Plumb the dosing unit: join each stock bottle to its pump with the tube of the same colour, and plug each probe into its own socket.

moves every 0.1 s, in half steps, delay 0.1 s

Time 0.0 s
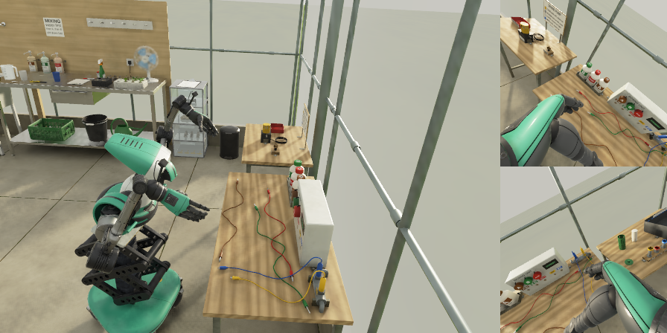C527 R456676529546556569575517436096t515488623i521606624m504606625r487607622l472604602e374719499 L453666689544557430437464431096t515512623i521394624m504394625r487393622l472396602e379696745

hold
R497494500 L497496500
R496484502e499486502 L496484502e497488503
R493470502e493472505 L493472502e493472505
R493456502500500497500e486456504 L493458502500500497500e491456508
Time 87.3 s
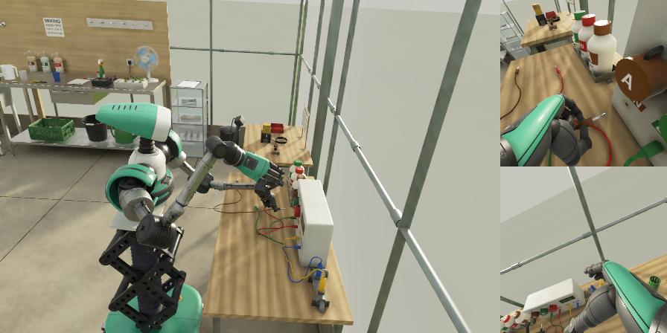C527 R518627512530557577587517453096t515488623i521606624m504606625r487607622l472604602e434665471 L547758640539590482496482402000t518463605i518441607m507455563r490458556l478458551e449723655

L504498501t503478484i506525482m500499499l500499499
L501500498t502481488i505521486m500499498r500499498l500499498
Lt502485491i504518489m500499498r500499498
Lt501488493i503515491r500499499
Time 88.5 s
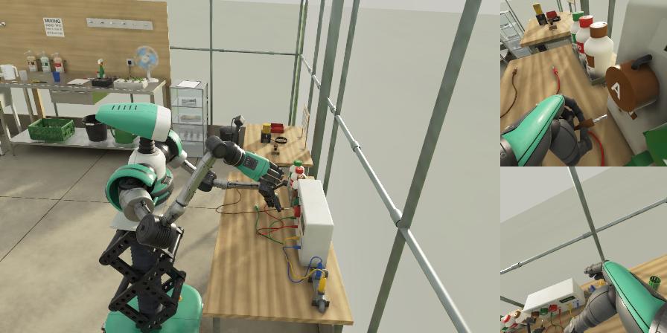C527 R518627512530557577587517453096t515488623i521606624m504606625r487607622l472604602e434665472 L551758640540590482496482402002t518465605i519442607m507454562r490456555l478458550e452721653

L520498496
L513498498
hold
L503498500
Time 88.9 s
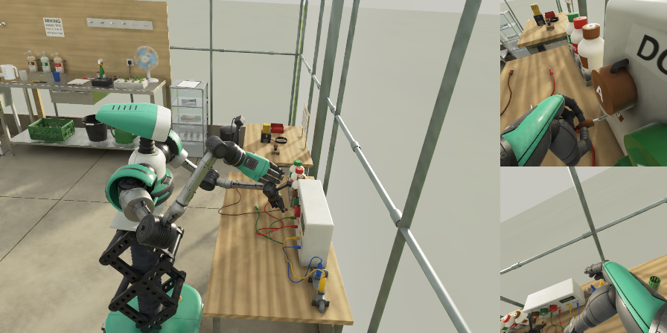C527 R518627512530557577587517453096t515488623i521606624m504606625r487607622l472604602e434665472 L556758639540590482496482402002t518465605i519442607m507454562r490456555l478458550e455718650

hold
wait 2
L500500503
L502502507
L503504508
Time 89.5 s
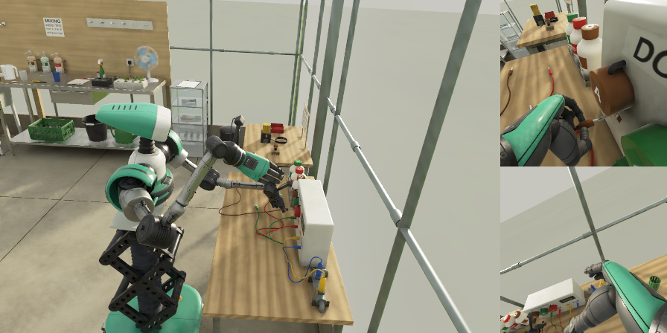C527 R518627512530557577587517453096t515488623i521606624m504606625r487607622l472604602e434665472 L557758639540590482496482402002t518465605i519442607m507454562r490456555l478458550e456717650

L506502505
L510498501
L511496496
L511494496
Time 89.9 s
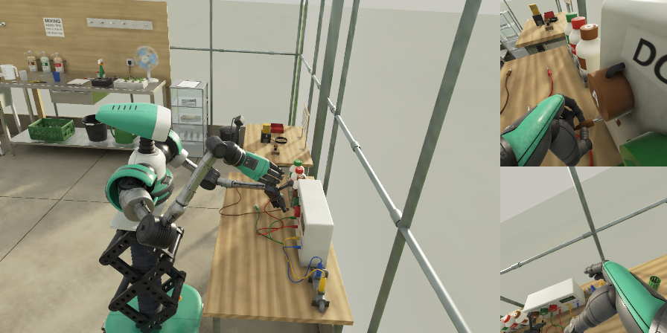C527 R518627512530557577587517453096t515488623i521606624m504606625r487607622l472604602e434665472 L558759640540590482496482402002t518465605i519442607m507454562r490456555l478458550e456717650

L510494495
L500500500t504482490i503518488m500501501
Lt505480489i504520487
Lt504479488i504521486
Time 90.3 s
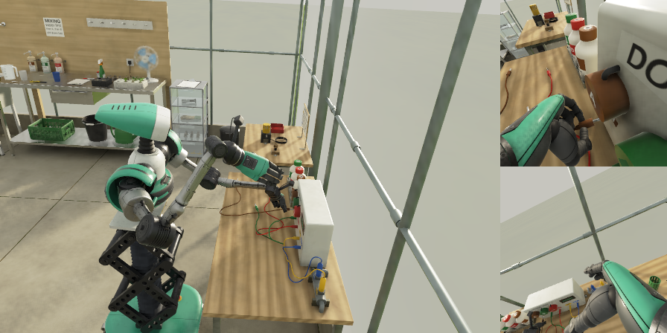C527 R518627513530557577587517453096t515488623i521606624m504606625r487607622l472604602e434665472 L558758640540590482496482402002t518465605i519442607m507455563r490456555l478458550e457716649

hold
L500498500
hold
Lt503480489i504519488m500499499
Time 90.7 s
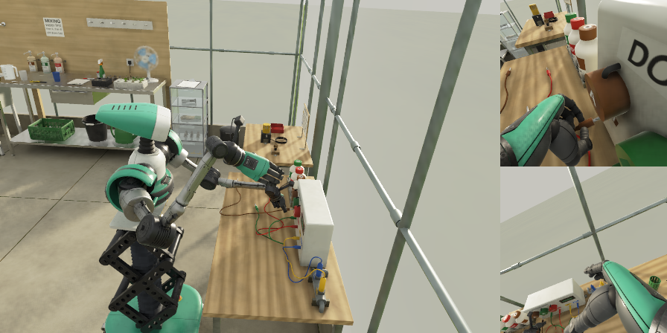C527 R518627512530557577587517453096t515488623i521606624m504606625r487607622l472604602e434665472 L558758640540590482496482402001t518465605i518442607m507455563r490456555l478458550e457716649

L497500500t502485492i503515491
L492500501t503483491i504516490
L489500501i503517490
L489498501t502485492i503515491
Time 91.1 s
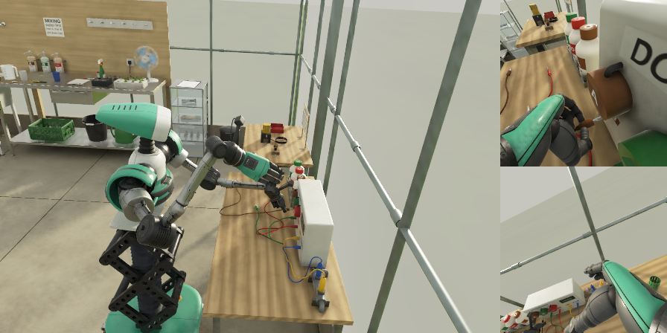C527 R518627512530557577587517453096t515488623i521606624m504606625r487607622l472604602e434665472 L557758640540590482496482402002t518465606i518442607m507454562r490456555l478458550e456717650

Lm500501501
hold
hold
L500500500
L500504500
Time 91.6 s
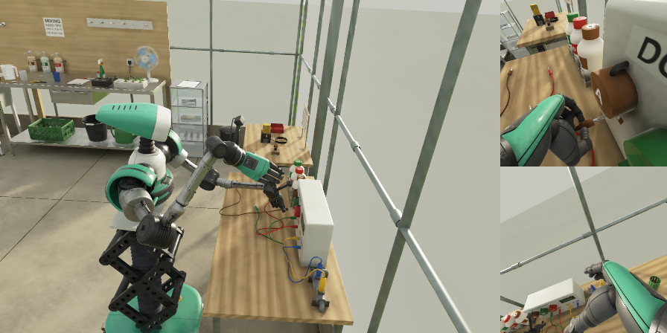C527 R518627512530557577587517453096t515488623i521606624m504606625r487607622l472604602e434665472 L556758640540590482496482402002t518465606i519442608m507455563r490456555l478458550e456718651

L501506498
L506506500
L508502499
L510498501
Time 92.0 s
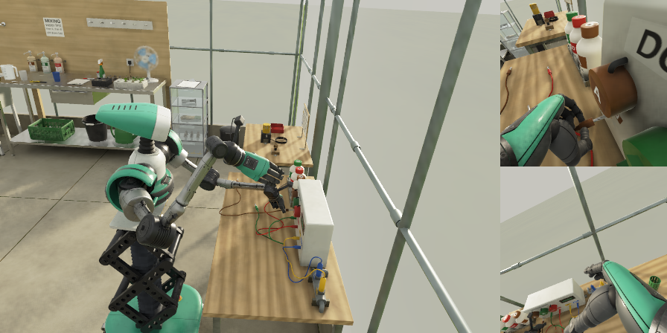C527 R518627512530557577587517453096t515488623i521606624m504606625r487607622l472604602e434665472 L557759640540590482496482402002t518465606i519442608m507455563r490456555l478458550e456717650

L508496499
L508492499
L507490498
L507490498
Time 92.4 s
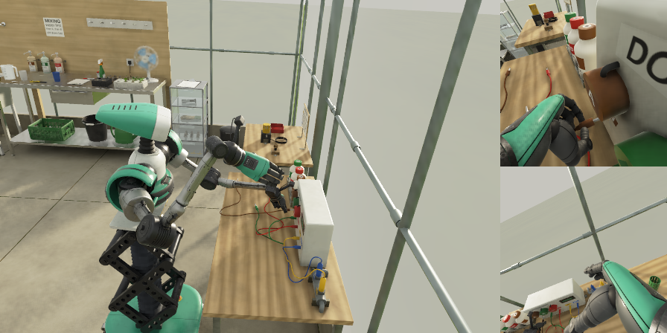C527 R518627512530557577587517453096t515488623i521606624m504606625r487607622l472604602e434665472 L559758640540590482496483402002t518465606i519442608m507455563r490456555l478458550e458715649

L507492495t502483491i503517489
L508494497t503480489i504519487
L511494496t503477486i505522484
L511496499t503475483i506524481
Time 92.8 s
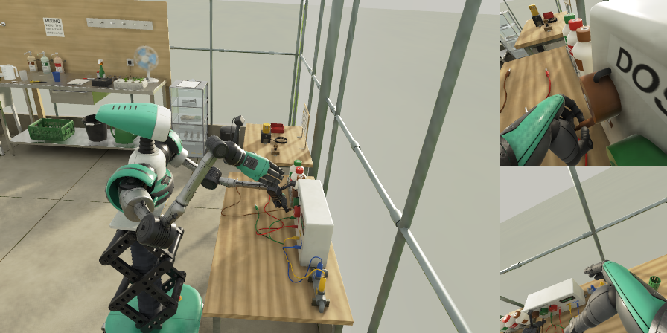C527 R518627513530557577587517453096t515488623i521606624m504606625r487607622l472604602e434665472 L561758639539590482496482402001t519465606i518442608m507455563r490456555l478458550e459714648

L497498500t504472480i507527478
Lt504471479i507528477
Li507528476
Lt504472479
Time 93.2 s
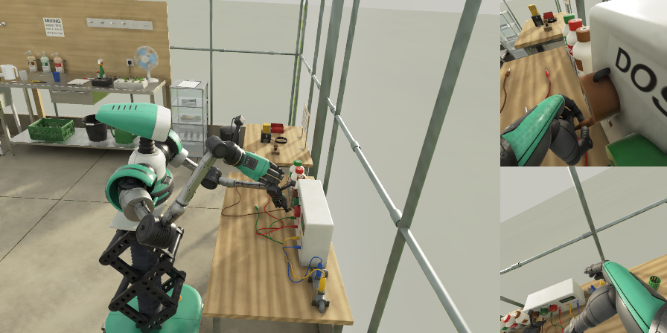C527 R518627512530557577587517453096t515488623i521606624m504606625r487607622l472604602e434665472 L560758639540590482496482402000t519464606i518441608m507455563r490456555l478458550e459714648

hold
hold
L500498500500500497500t504474481i507527478m500499499
L501496498499498489500t503478485i506524482m500499498r500499498l500499499
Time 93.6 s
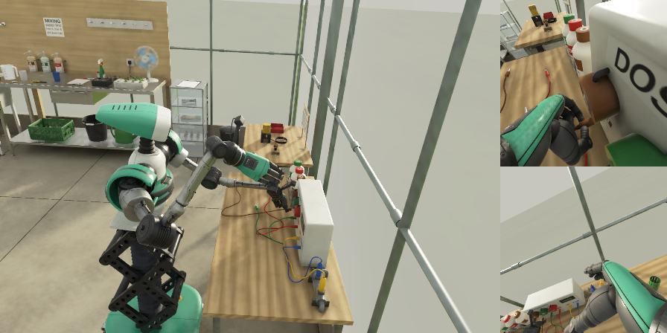C527 R518627512530557577587517453096t515488623i521606624m504606625r487607622l472604602e434665472 L560758639540590482496482402001t519464606i518441608m507455563r490456555l478458550e459714648

L503496500500496479500t502482489i505521486
L507494498499496473500t501485491i504518488
L510494498498496472500t502480487i505522484r499500500
L511496496497496473500t503477485i506525481m500500501r499500501l500501501
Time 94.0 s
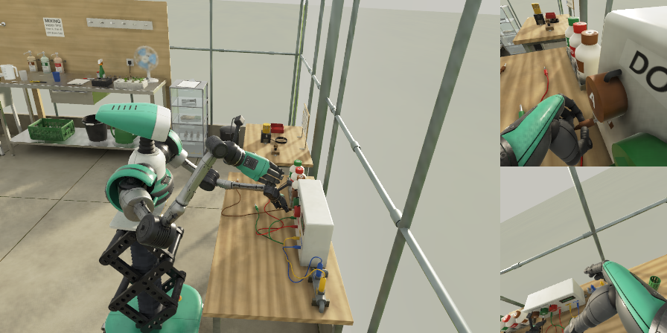C527 R518627513530557577587517453096t515488623i521606624m504606625r487607622l472604602e434665472 L561757639551584483496483402002t518464606i518441609m507454561r490456554l478457549e456718650

L514496496498496475500t504474482i507527478
L517496496500496479500t505472479i508529474
L518496494499498486500t505471477i508530472r500501501
L521496494t505470476i508531473m500501501
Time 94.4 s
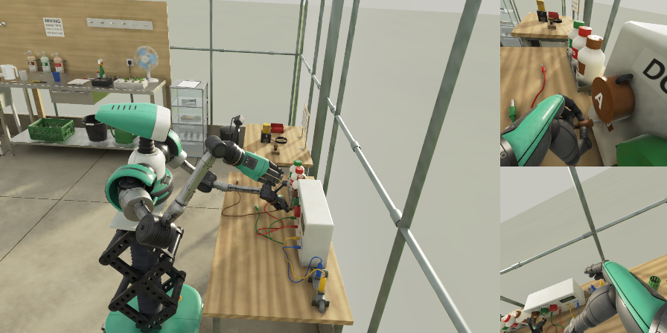C527 R517627513530557577587517453096t515488623i521606624m504606625r487607622l472604602e434665472 L563757639564575484497482402001t517463606i518440609m507454562r489456555l477458550e452721650

L520494496
L520494496
L521496497
L524496497501502498500
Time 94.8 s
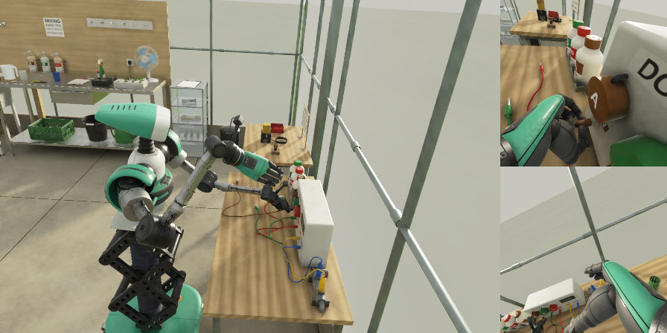C527 R517627513530556577587516453096t515488623i521606624m504606625r487607622l472604602e434665472 L565757639565575484497482402000t515461604i518437608m507455563r490457556l477458550e454720649

L527496497t507474478
L525496495
L528496495
L531498495
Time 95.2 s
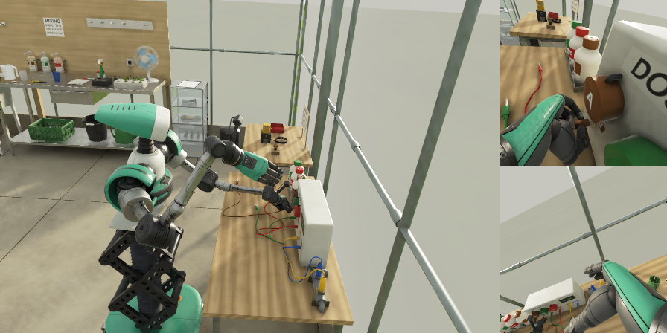C527 R517627513530556577587516453096t515488623i521606624m504606625r487607622l472604602e434665472 L566757639565575485497483402000t513460604i518437608m507455562r490457556l477458550e455718648

L535498496
L531498495
hold
hold
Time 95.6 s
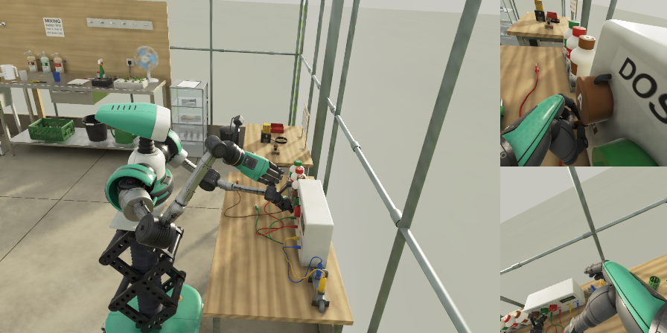C527 R517627512530557577587517453096t515488623i521606624m504606625r487607622l472604602e434665472 L569757638565575485497483402000t513460604i518437608m507455562r490457556l477458550e457716647

L510498498
L504500498
L498500499
L494500500
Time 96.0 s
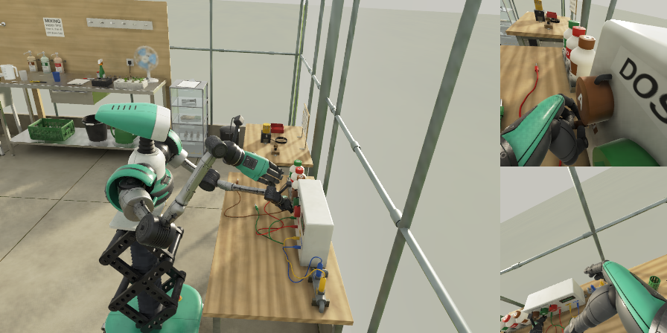C527 R518627513530557577587517453096t515488623i521606624m504606625r487607622l472604602e434665472 L569757638565574485497483402000t514460604i518437609m507455562r490457556l477458550e457717647

L494500500
hold
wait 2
Ri499500500m500493500r500499500
Ri497500500m500467494r500480501l501492504
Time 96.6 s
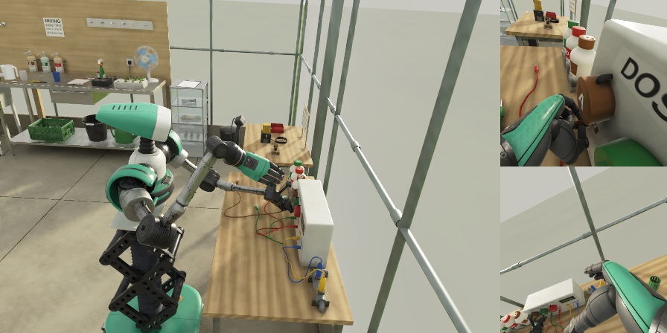C527 R518627512530557577587517453096t515488623i521606624m504605625r487606622l472604602e434665471 L569757638565575484496483402000t515460604i518437609m507455563r490457556l477458550e456718648

Ri495500500m501444473r501448487l503463506
Ri495500500m502449457r502437457l507439486
Rm501472460r502457447l506446460
Rr502485460l505473455
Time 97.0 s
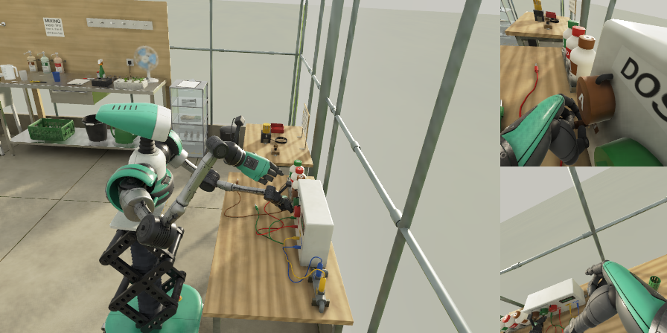C527 R518627512530557577587517453072t515488623i516605624m505545585r489541584l478543590e434665472 L569757638565575484496483402000t515460605i518437609m507455563r490457556l477458550e456718648

Rm501498492r501499486l501496473
Rm501499495r500500498l500500491
Rr500500498
R497500500503500500500t500505502i500490502m500500497r500501497l500500496 Lt507476481i507532476m500500501l501500501
